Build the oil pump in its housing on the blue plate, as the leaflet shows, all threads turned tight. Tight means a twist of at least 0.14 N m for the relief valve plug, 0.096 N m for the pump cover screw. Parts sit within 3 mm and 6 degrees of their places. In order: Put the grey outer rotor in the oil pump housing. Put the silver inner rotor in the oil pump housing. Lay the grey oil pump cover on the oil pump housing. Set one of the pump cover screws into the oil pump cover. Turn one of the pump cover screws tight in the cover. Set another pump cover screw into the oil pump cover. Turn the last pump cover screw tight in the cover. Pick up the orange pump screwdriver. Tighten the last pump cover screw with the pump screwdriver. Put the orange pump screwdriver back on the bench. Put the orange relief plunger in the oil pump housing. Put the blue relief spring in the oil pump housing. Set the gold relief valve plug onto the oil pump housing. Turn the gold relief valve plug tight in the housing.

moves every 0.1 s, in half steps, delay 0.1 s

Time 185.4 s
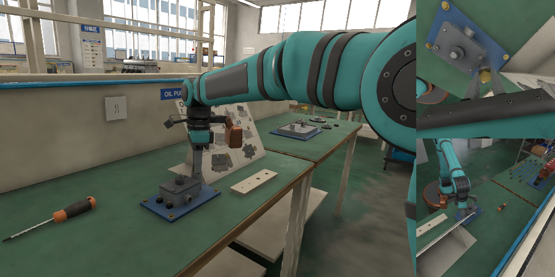C516 R498575430500600500480500598023

R500498498502600500500
R500498498500608500500
R500496498500608500500
R500496498500602500500
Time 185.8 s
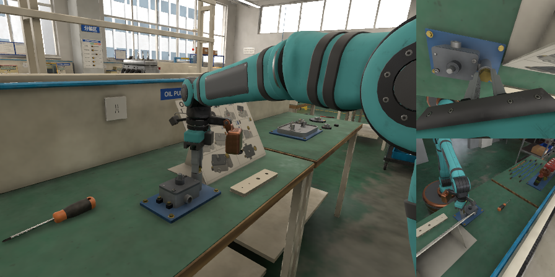C516 R498575430500600500535500594023

R500496498500570500500
R500496498500534500500
hold
hold
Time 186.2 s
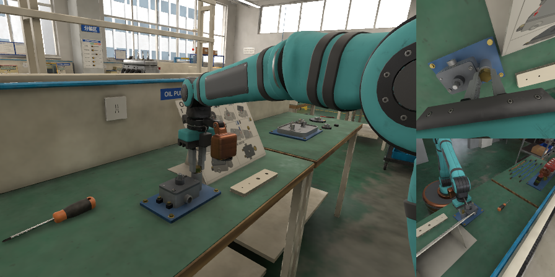C516 R498575430500600500574500567023

hold
R500496498500460500510
R500496498500422500509
R500496498500394500500
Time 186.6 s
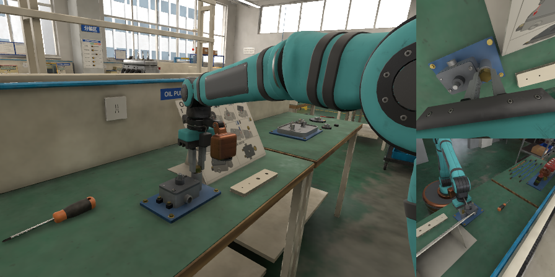C516 R498575430500600500566500575033

R501498498500390500500
R501498498502390500500
R501498498502396500500
R501496496500430500500
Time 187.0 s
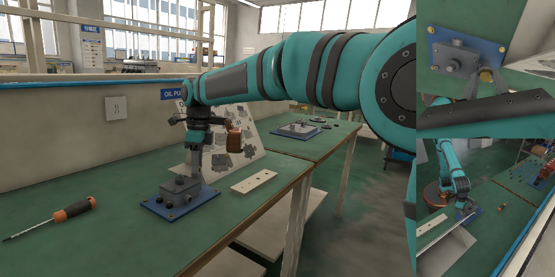C516 R498575430500600500502500600032

R501496496500466500482
hold
R500496498500508502500
R500496498500542500500
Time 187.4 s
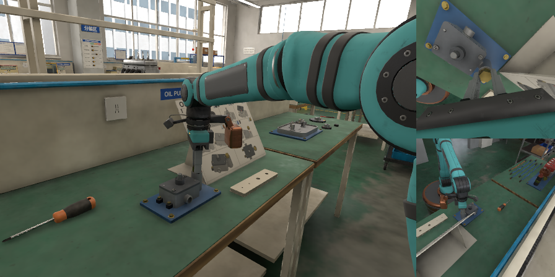C516 R498575430500600500479500598023

R500498498500578500500
R500498498502600500500
R500498498500608500500
R501498498500608500500
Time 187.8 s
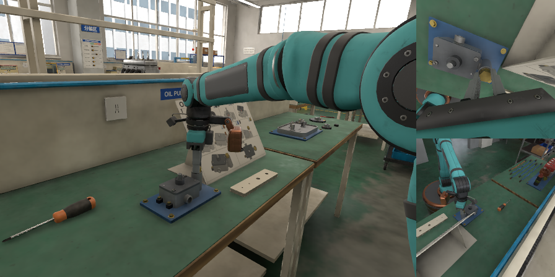C516 R498575430500600500527500596023

R501496498500602500500
R501496498500570500500
R500496498500534500500
hold
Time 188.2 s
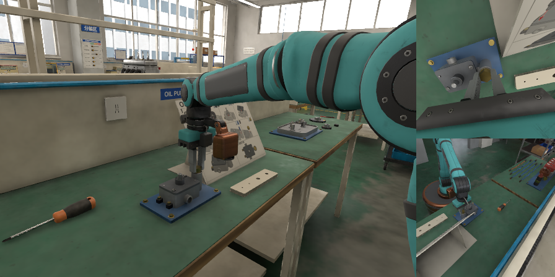C516 R498575430500600500573500568023

hold
hold
R500496498500462500510
R501496498500422500509
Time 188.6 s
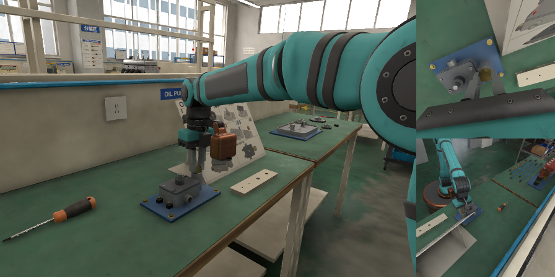C516 R498575430500600500575500567023

R501496498500394500500
R501498498500390500500
R499498496500390502500
R500498498502398501500
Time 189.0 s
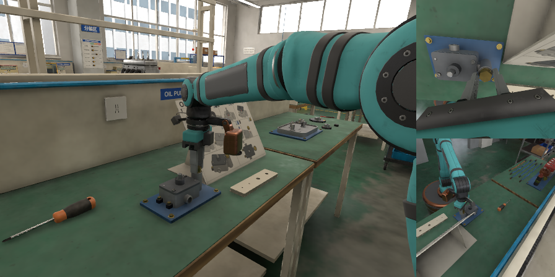C516 R498575430500600500528500596032

R501496498502430500500
R501496498502466500482
R501496496500492500500
R500498498500508500500
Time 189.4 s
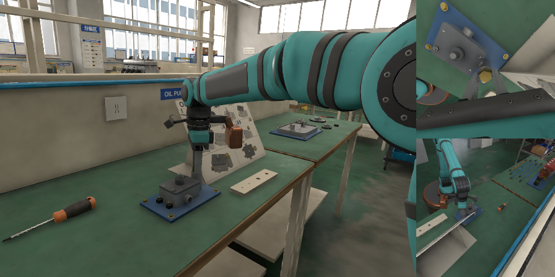C516 R498575430500600500479500598023

R500498498500542500500
R500498498500580500500
R501498498500604500500
R501498498500604500500
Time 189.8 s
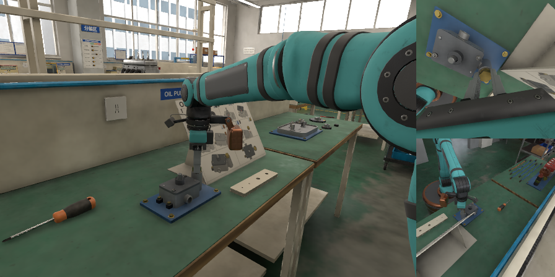C516 R498575430500600500511500599023

R501498498500572500500
R500498498500536500500
hold
hold
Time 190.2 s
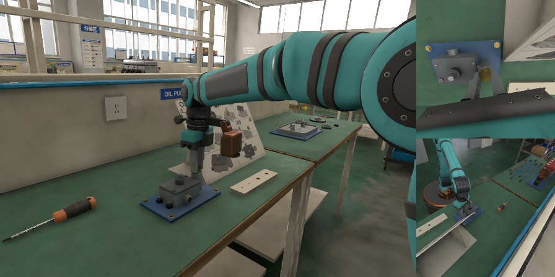C516 R498575430500600500550500587023

hold
R501498498500462500510
R501498498500422500509
R501498498500394500500
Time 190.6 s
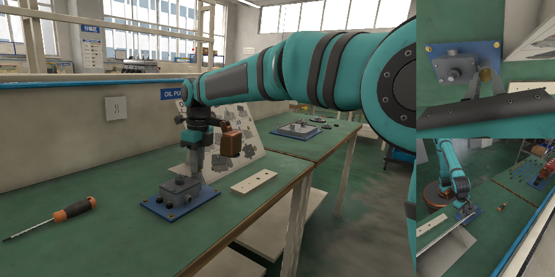C516 R498575430500600500538500592032

R500496498500390500500
R499496496500390500500
R499496496500398500500
R501496498502430501500
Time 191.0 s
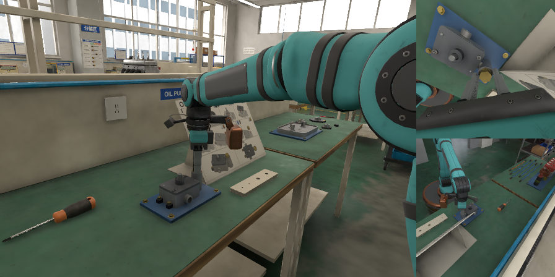C516 R498575430500600499470501596032

R501496498502466501482
hold
R501496498500502500500
hold
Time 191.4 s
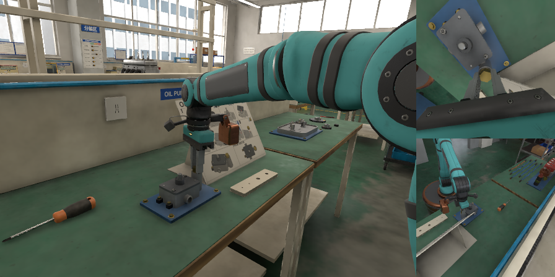C516 R498575430500600500449500586023

hold
hold
R500496498500512500500
R500496498500524500500
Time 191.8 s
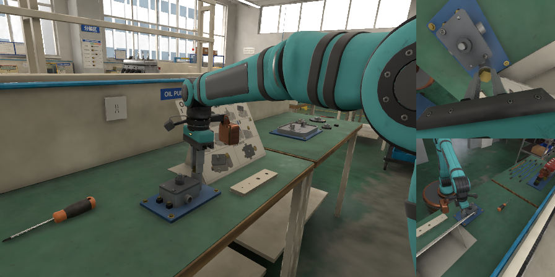C516 R498575430500600500451500587023

R500496498500532500500
R500498498500534500500
R501498498500534500500
R501496498500534500500
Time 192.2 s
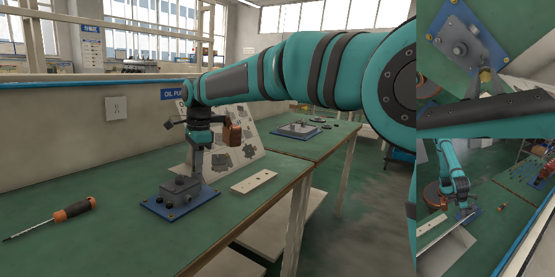C516 R498575430500600500468500595023

R501496498500534500500
R501496498500532500500
R500496498500526500500
R500496498500520500500
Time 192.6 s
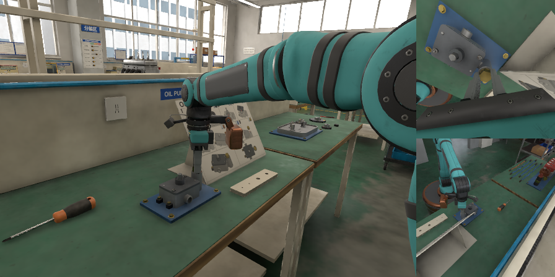C516 R498575430500600500489500599023

R500496498500516500500
R501496498500496500500
hold
hold
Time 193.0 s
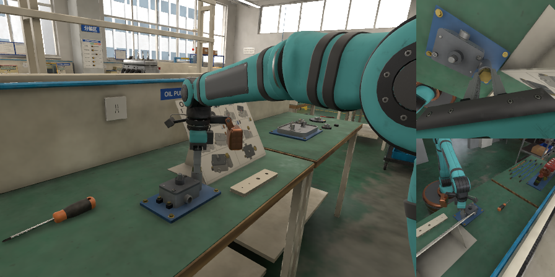C516 R498575430500600500489500599023

hold
hold
R500498498502500500510
R500498498502500500509
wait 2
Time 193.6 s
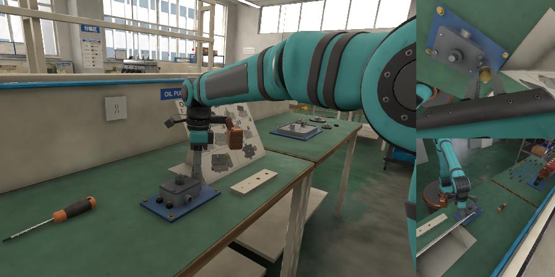C516 R498575430500600500489500599023

hold
hold
hold
hold
hold
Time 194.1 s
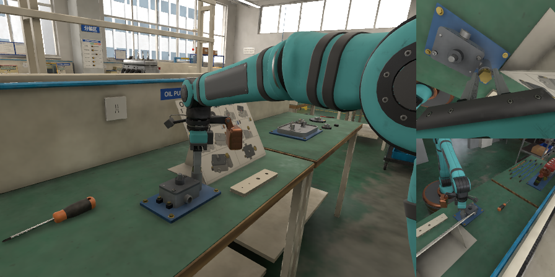C516 R498575430500600500489500599032

R501496498
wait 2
R501474496
R501448496
R505414488500494498500
R512400481501484496500
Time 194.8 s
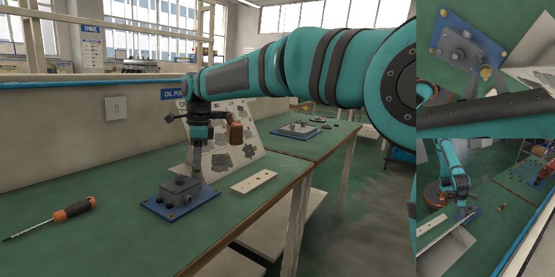C516 R499568430500600500488500599032

R519414469502472491500
R525444459503464489500
R527472452503460487500
R527480450505460486500
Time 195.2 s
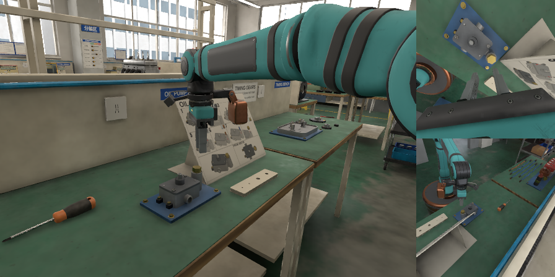C516 R503556423506600503468500595032

R527484452505458486500
R528484454507458486500
R526486456507462488500
R523486459508466490500
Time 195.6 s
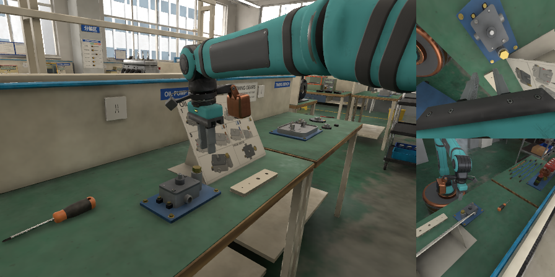C516 R507554416513599508447500585032

R517490469504474493500
R511492479503482495500
hold
R502496493502496500500
